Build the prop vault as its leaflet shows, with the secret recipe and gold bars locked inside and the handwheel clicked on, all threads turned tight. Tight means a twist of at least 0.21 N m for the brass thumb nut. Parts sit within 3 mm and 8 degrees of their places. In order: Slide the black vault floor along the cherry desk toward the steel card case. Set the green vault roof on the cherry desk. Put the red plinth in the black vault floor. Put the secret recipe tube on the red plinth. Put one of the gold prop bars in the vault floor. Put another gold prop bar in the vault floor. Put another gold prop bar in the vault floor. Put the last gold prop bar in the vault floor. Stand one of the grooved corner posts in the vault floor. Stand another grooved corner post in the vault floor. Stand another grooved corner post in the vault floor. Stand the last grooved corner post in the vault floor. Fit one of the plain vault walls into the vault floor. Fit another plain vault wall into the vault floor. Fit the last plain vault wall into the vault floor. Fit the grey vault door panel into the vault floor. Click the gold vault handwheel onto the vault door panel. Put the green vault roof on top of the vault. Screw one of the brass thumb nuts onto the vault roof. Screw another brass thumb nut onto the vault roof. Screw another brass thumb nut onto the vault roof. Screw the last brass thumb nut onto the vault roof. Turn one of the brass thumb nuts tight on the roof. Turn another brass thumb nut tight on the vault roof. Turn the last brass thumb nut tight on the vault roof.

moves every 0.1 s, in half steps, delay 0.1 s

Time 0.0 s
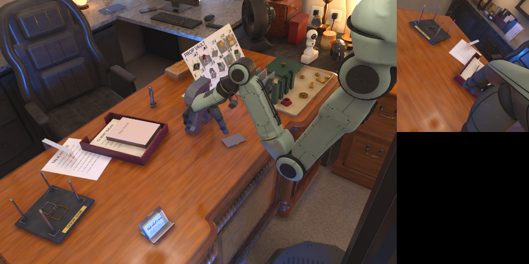C542 R492690464500600500403500526115t519487648i527625649m505626650r484626645e563700426

hold
Rt500498500i500503499m500501500
Rt500490496i500512494m500507496r500503498
Rt499481489i500523486m500515490r500512493
Rt502475483i500525481m500524482r500523485
Rt503479484i500519482m500523482r500524482
Rt501487488m500515487r500514487
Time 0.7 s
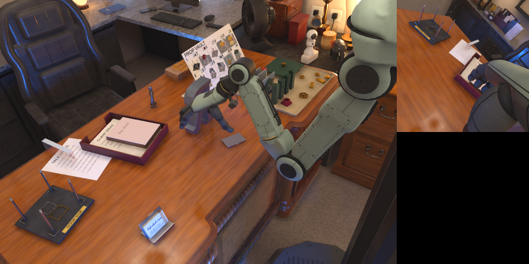C542 R492690464500600500403500526115t520465635i527648634m505645637r484643635e563700426

Rt497495494i500504495r500507493
Rt498498497r500505495
Ri500501499m500501499
R491500495503498499500
R476498489505492498500
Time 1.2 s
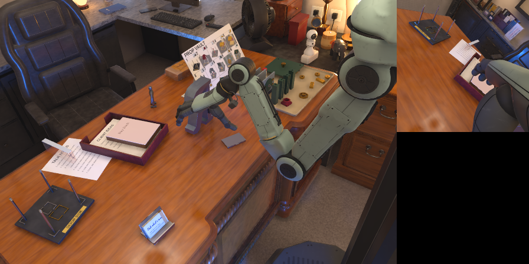C542 R492690464500600500403500526115t519456626i527655626m505655627r484656623e563700426

R456498481511486497500
R437498473517480498500
R423496465521474500500
R419496461521474500500
R418496463522474501500
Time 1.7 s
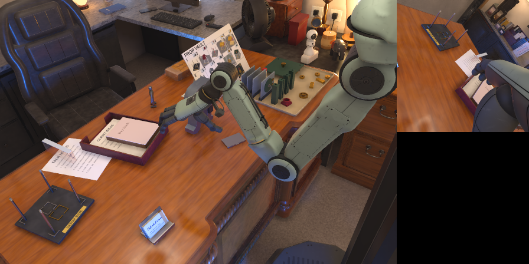C542 R479690459502599512401500511115t519456626i527655626m505656627r484656622e555698425

R418498463522472501500
R418496463523472503500
R418496463522472505500
R420498464521472507500
R420498464521472507500
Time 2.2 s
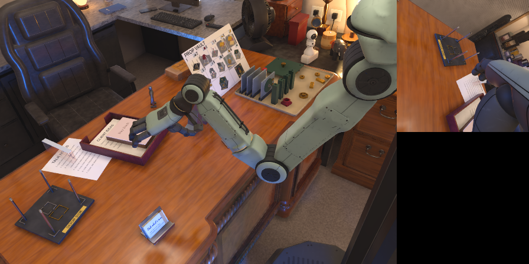C542 R454689449495594534402501483115t519456626i527655626m505656627r484656622e544694420

R421498464520472509500
R420496464522472510500
R421498464521472511500
R421498466520472513500
R421498466520472513500
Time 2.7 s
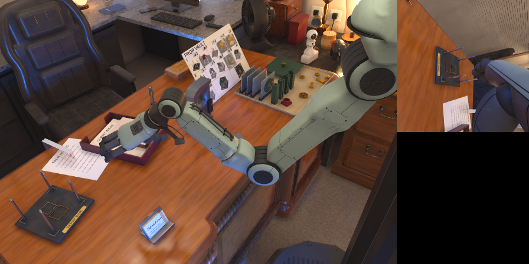C542 R431688440478584549409501458115t519456626i527655626m505656627r484656622e535690415

R421498466517470514500
R422498467517470514500
R422500467518472517500
R422498467517472518500
R421498469516472517500
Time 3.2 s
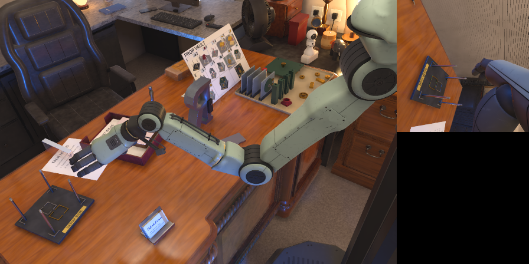C542 R408687431456571554423501436115t519456626i527655626m505656627r484656622e529686412

R421498469515472519500
R423500470513470518500
R422500472513470518500
R420498471512472520500
R424500473511472522500
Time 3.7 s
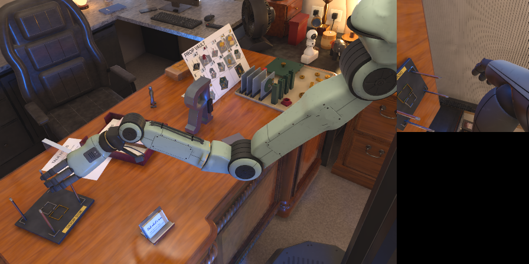C542 R385686422432555548443501418115t519456626i527655626m505656627r484656622e520679412

R429500475509474521500
R444500481507480517500
R461498488503486511500
R480498496501490507500
R493498501
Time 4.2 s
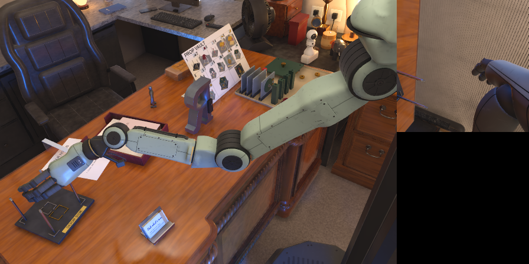C542 R369685416418542538458501409115t519456626i527655626m505656627r484656622e512670413

hold
hold
hold
R500504500
R500512500e500512500
R500522500e500526500
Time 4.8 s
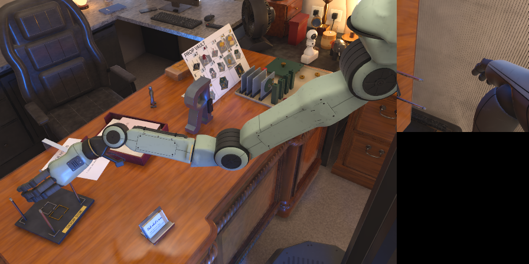C542 R368686416417541537459500409115t519456626i527655626m505656627r484656622e511669414

R500534500e500536500
R500542500e500540500
R500552500e503542499
R500548500e500542500
R500544500e500542500
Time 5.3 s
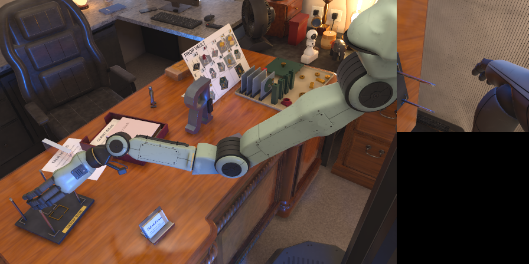C542 R368696416417541537459500409115t519456626i527655626m505656627r484656622e511679414

R500540500e500542500
R500542500e500542500
R500542500e500542500
R502542501e500542500
R502538501e500540500
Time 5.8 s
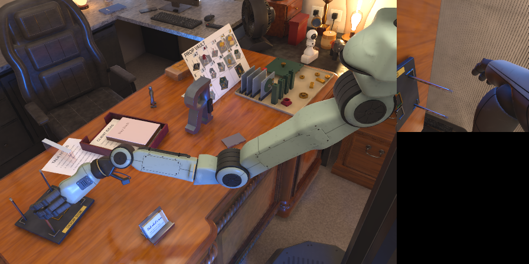C542 R368708416417541537459500409115t519456626i527655626m505656627r484656622e511690414

R500538500e500538500
R500538500e500538500
R500538500e500538500
R500538500e500538500
R500538500e500538500
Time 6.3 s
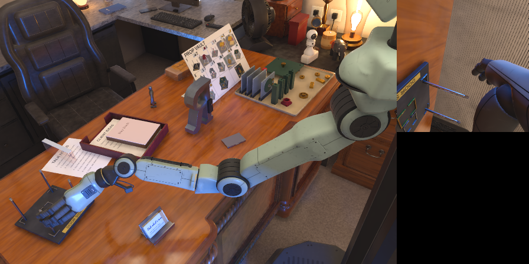C542 R368719416417541537459500409115t519456626i527655626m505656627r484656622e511701414

R500538500e500538500
R500536500e500538500
R500534500e500538500
R500526500e498538499
R500514500e498526499
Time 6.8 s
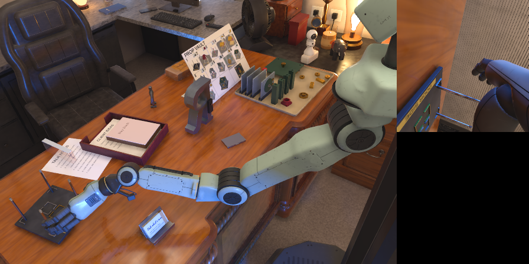C542 R368729416417541537459500409115t519456626i527655626m505656627r484656622e511712414

hold
hold
hold
hold
R488504505502500501500t500501501i500499501m500499501r500499501
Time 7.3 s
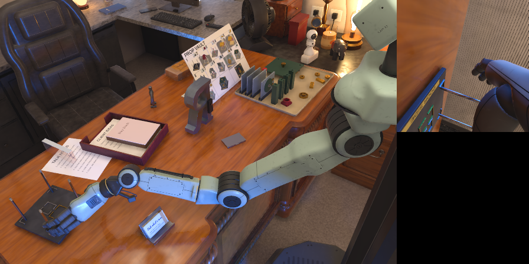C542 R368731416417541537459500409115t519456626i527655626m505656627r484656622e511715414

R478504511t500502501i500498502m500498502r500498502
R471504516501500503500i500498501m500499500r500497503
R466506516501500503500t500504503i500497502m500499501r500497503
R465508515501500503500t500503502i500497503m500497503
R465506515501500503500t500501501i500500501m500500501r500498502
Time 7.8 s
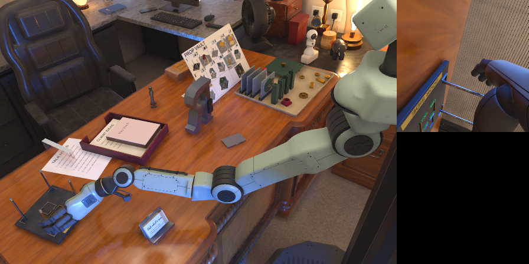C542 R362732419416539538459500409115t519459627i527653628m505654628r484654625e506708415

R471504512501500503500t500504503i500498502m500498501
R479502509t500501501m500498502
R490502506502500501500t500502501m500498501
Rt500506504i500496502m500498501
Rt499507505i500496502m500498501r500495505
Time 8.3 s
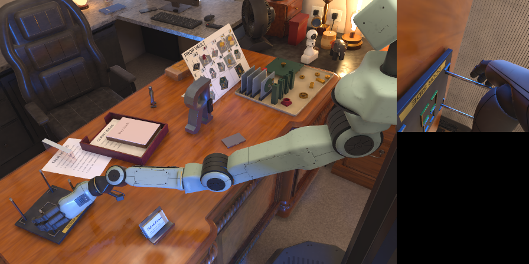C542 R356733422416537539458500409115t521460629i527650631m505651631r484652627e499696417

Rt499509506i500496502m500498501
Rt499509506i500497502r500495504
Rt499509506m500498501r500497502
Ri500498501
Ri500499501m500499501
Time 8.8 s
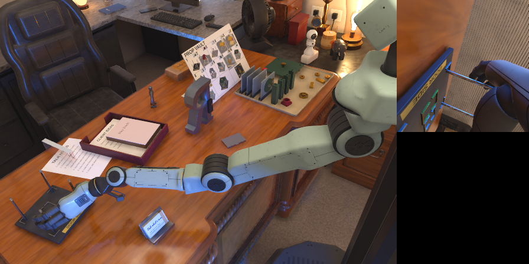C542 R356733422416536540457501410115t521463631i527645633m505649632r484646632e499697416

Rt499503501i500502500m500501501r500499501
hold
Rt499503502i500501500m500500501r500499501
Rt499504503
Rt499505504i500498501m500499501
Ri500499500m500499500
Ri500499500m500499500r500499501
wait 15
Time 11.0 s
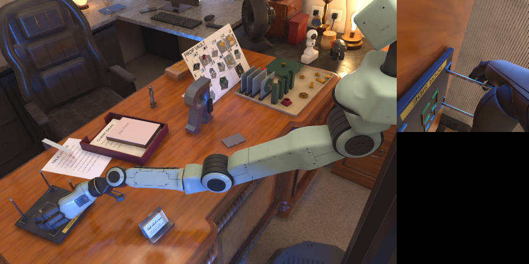C542 R356733422416536540457501410115t521464633i527645634m505647634r484643635e499697416

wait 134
R501498498500502496500
R502496496503508495500
R503496495504512493500
R508494493504516493500
R508492493506516494500
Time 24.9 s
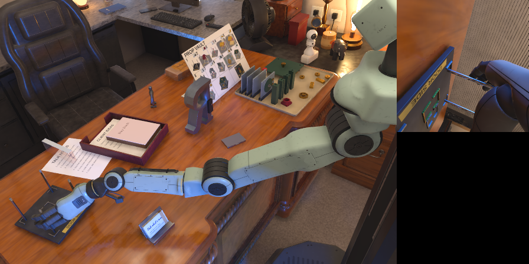C542 R356732422421539548450504414115t520467635i527645634m505647634r484643635e500699414

R507494495506518494500t500501501i500500501
R505494496506518494500t500496499i500503499m500500501r500498501
R506496494507518492500t500500501i500499502m500497504r500495504
R506492494506518494500t500504503i500495505m500493507r500495504
R508494493506518494500t500510506i500491508m500490508r500495504
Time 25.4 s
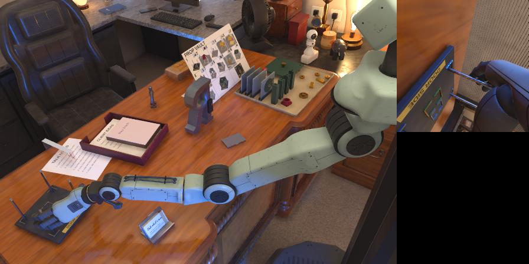C542 R359731422433541562437512424115t520467636i527645635m505646636r484640637e500700408

R514496496506516494500t500510506i500490508m500494504r500496502
R523496499506512494500i500499501m500494504
R539498503503508495500t500502502i500494502m500499500r500497502
R554500509t500495497
R561502513499498497500t500495497i501489505m500500499r500498501
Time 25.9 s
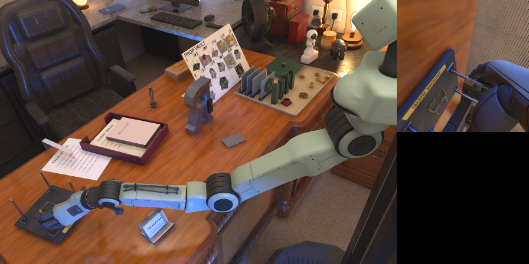C542 R365730419442541570429518431115t520478643i527646637m504639642r484639639e502703403

R567502518t500498498r501494502
R571502520499496497500i500489505
R570502517t500502500i499490504m503490502r502492503
R566502517498496499500t500503501r502491503
R560502519498496499500t500504501i500497502m500492503
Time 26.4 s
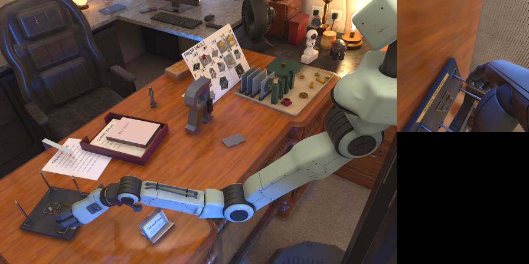C542 R381730421441543569431518430115t520475640i527634643m505639641r484640638e514719404

R554504504i500497502r500498501
R553504499499498497500t500503501m500497502
R556502498497498496500t500497499i500503499m500501501r500498501
R555500500t500500502i500502500m500500502
R546500504498498499500t500505502i500500501m501500500r500499501
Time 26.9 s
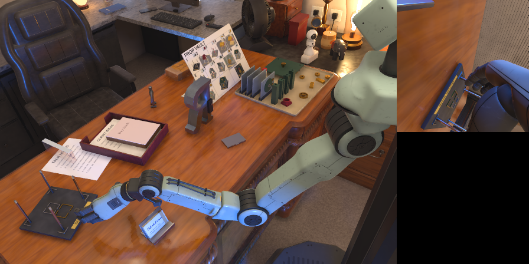C542 R396730422440545566434518427115t520477641i527633644m505635644r484634640e526730406

R532502504t500519506i500491503m500495501
R517502502t500499500i500500501m500499501
R505500503t500499500i500501500m500501500
Rt500506501i500496501m500498500
Rt500496499i500501499m500501500
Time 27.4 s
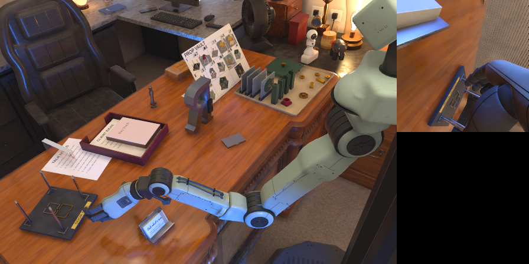C542 R402730423440546565434517427115t520483644i527631646m505633645r484634641e531734406

Rt500495499i500503499
Rt520502501i501512495m500505500r500501500
Rt558544498i503516492m500513498r499508497
Rt573584479i505528482m500533491r497516493
Rt548609455i506527480m500539484r495529484
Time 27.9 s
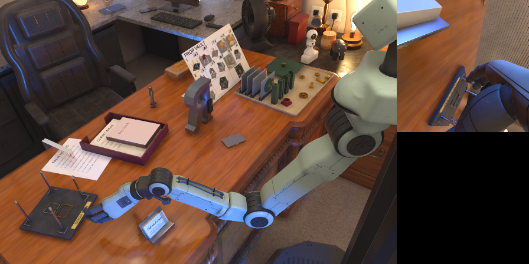C542 R402730423440546565434517427115t560505647i529643640m505642644r484639640e531734406

Rt496602447i504519484m501531482r495525484
Rt475563465i502510491r496520485
Rt478526486i501507493m500509491r498509492
Rt489507498i500495504m500501499r500503497
Rt499500500i498467516m500478514r501490507
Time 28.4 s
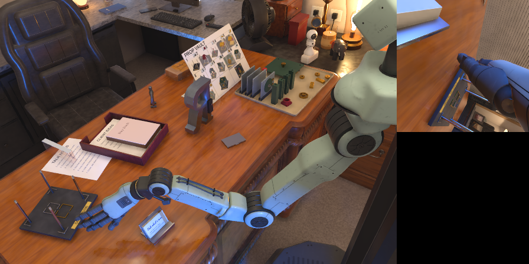C542 R402730423440546565434517427036t575620591i534670618m506682624r478671619e531734406

Rt503496503i496441513m500445519r503460517
Rt502496503i497444501m500434508r504441510
Rt505495503i498462491m500448494r503444498
Rm501473492r502466494
Rm501489495
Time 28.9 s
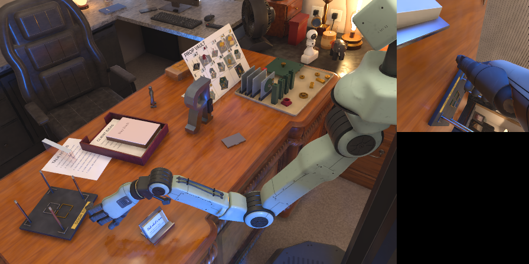C542 R402730423440546565434518427000t577616595i530600627m506608636r482606630e531734406

Rr501492498
R501498498m500498499
R500492496497508494500
R499486493493518487500
R499480490491522484500
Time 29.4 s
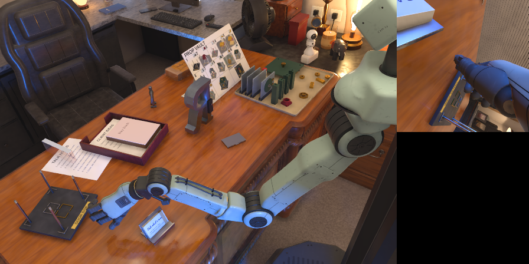C542 R402729422444549567432518429000t579615595i530597626m507601633r483594627e530733406

R499480488489524483500
R499478490486526483500
R500478491485528485500
R501478489485528485500
R500478491485526485500
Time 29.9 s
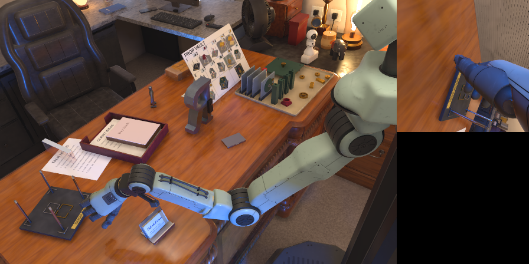C542 R403725420469564571419522445000t579615595i530597626m507601633r483594627e518723402

R500476491484526487500
R500476491482526488500
R500478491481526490500
R499478493480528491500
R499478493480528491500
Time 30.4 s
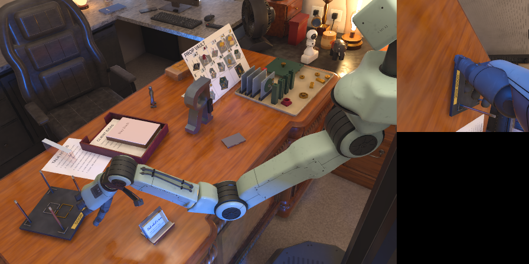C542 R405719417495577563410524463000t579615595i530597626m507601633r483594627e507710400

R499478493481526492500
R501478494480526494500
R501478494478528495500
R500480496478528495500
R499480497479528498500
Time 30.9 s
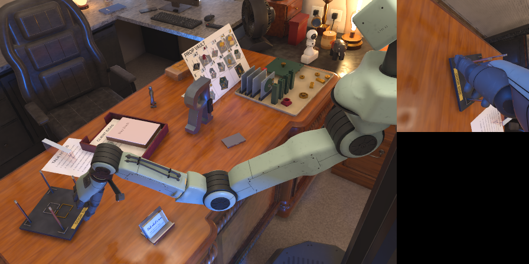C542 R405714415514588546405524483000t579615595i530597626m507601633r483594627e499699400

R497480496479530498500
R496480495479530498500
R494480494478530499500
R494482494478530499500
R493484496478530499500
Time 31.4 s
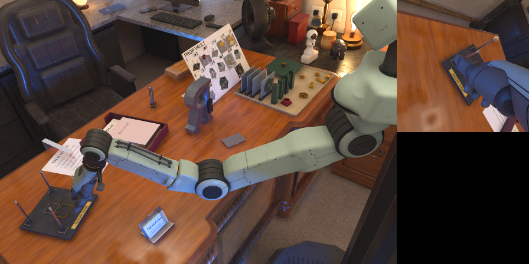C542 R405709412526594521403525506000t579615595i530597626m507601633r483594627e495689403

R491486495478530502500
R489486494478530502500
R487486495478530502500
R486486497478530502500
R484488496478530504500
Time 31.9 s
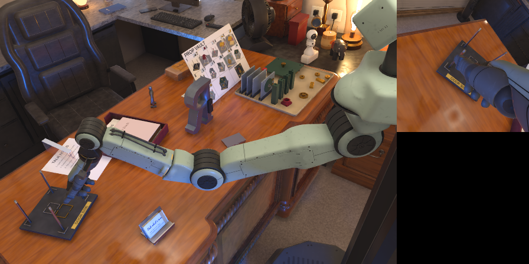C542 R402705410527596493408528528000t579615595i530597626m507601633r483594627e492682407

R482490495478528504500
R482490495478528504500
R480490494479528505500
R480494496478528506500
R478494495478528506500
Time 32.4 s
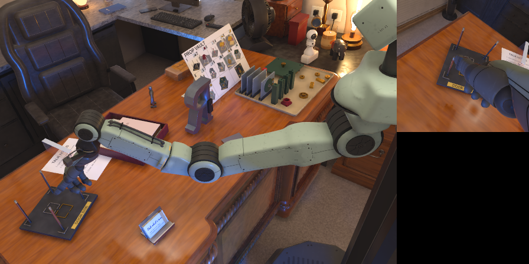C542 R396702407518593467417532545000t579615595i530597626m507601633r483594627e491678410

R476494494478526506500
R476494494478524506500
R474496493480524507500
R473498495480524507500
R472498494481524510500
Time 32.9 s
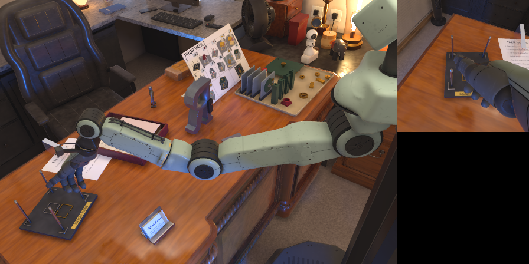C542 R389701404502585447427538557000t579615595i530597626m507601633r483594627e491677413

R472498494481522510500
R471500491481520510500
R470500493483520511500
R470500493482520513500
R471498491483520514500
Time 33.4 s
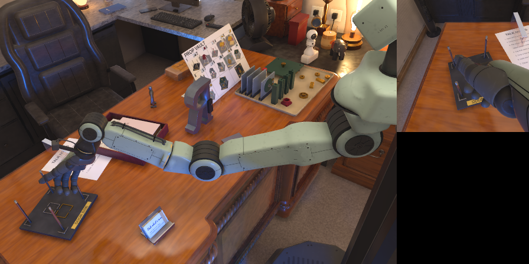C542 R380700402482573434436542564000t579615595i530597626m507601633r483594627e492680414

R473500492485520515500
R471500491485518515500
R471500491485518515500
R471502491487518516500
R473502490489518517500
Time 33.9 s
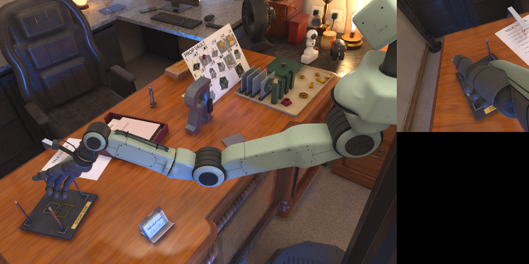C542 R371699400461560430442543569000t579615595i530597626m507601633r483594627e494685413

R472498489491518518500
R472500489491518516500
R472500489491516518500
R472502489492516519500
R471502491493518517500
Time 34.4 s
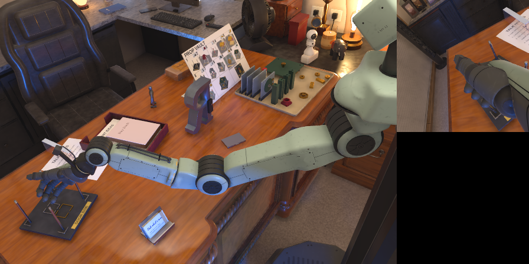C542 R362699397442546433446540574000t579615595i530597626m507601633r483594627e496691409

R472500489495518518500
R472500489497516519500
R472500489497516519500
R475500491498514517500
R481500492500510513500
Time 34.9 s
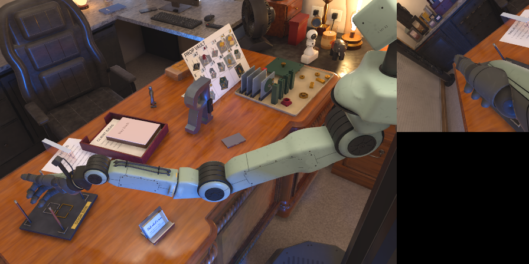C542 R354698395427533440451535580000t579615595i530597626m507601633r483594627e496693404

R490500497501506507500
R496498498
hold
hold
R502516501
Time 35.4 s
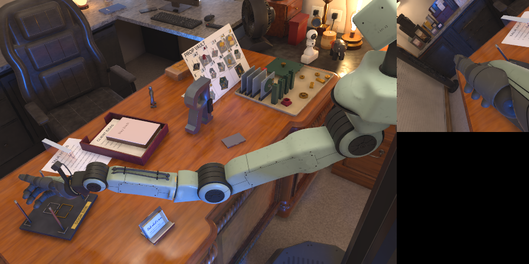C542 R351698394423529444452532582000t579615595i530597626m507601633r483594627e496692402

R502534501
R500550500
R500556500500502500500
R500560500
R500558500
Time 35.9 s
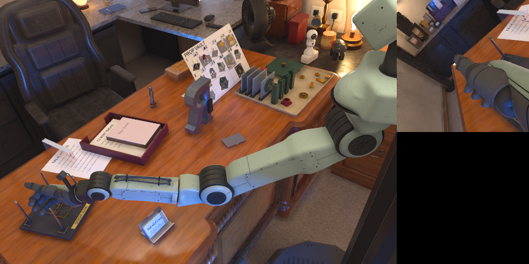C542 R351710394422529444453532582000t579615595i530597626m507601633r483594627e497695402

R502550501
R506542501
R513526500
R521514500
R525502500
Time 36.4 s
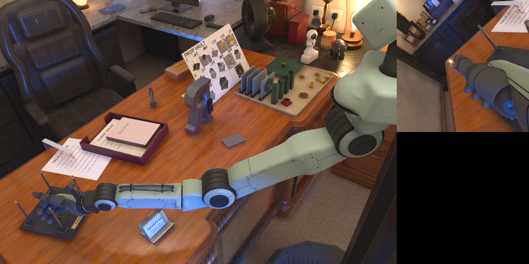C542 R352720394422529444453532582000t579615595i530597626m507601633r483594627e499698402

R528500499
R532502499r499498499
R545500501
R563500502r498493497
R576500502r498492497
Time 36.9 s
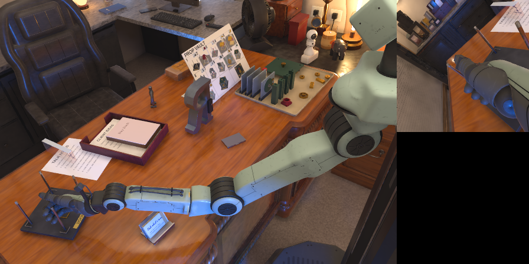C542 R360720394423527442450531581000t579615595i530597626m507601633r485601629e506709403

R580500502r498491496
R582502503r497490496
R582502503r497489495
R582500503r497488495
R581502501r497487494
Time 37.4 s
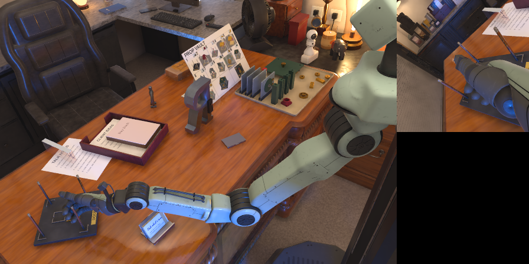C542 R377720393423526442449530581000t579615595i530597626m507601633r484600628e520725403

R580502500
R569502499r498487495
R557502499r498486495
R540502497497510489500r498486495
Rr498486495
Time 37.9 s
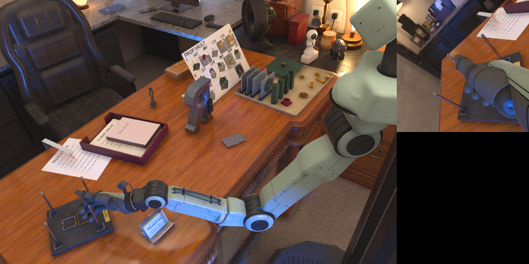C542 R390720394423526441448529580000t579615595i530597626m507601633r483598626e531733403

R520502497r498486495
hold
R514502496r499487496
R503502495
R489502494
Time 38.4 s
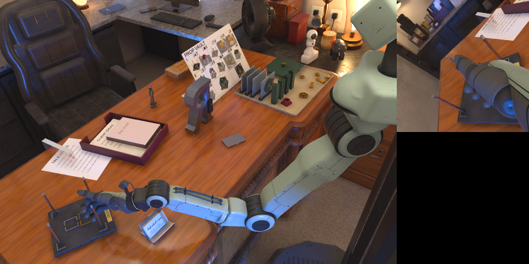C542 R391720394423527442449530581000t579615595i530597626m507601633r482593625e531734403

R480498494r500491498
R475492491r500494499
R482474495r499499501
R491454500r500505503
R496432503r501509504
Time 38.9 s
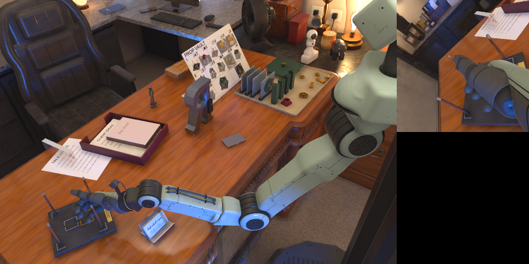C542 R386718393423528443452532582000t579615595i530597626m507601633r481584623e526730402

R499420502r502509503
R499426502501500498500
R497438501501498498500
R495460504502496496500
R493484510504496493500
